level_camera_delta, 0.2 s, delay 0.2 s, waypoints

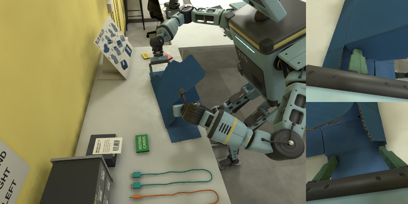R 32 709 968, 11 85 -51, -98 0 -21, 106. L 116 650 621, -12 61 78, 99 0 16, 0. Base. Camera 1527, -2 70 71, 100 3 0

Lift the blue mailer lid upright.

R501525503504503501499 L489488500501501500500 B500500500
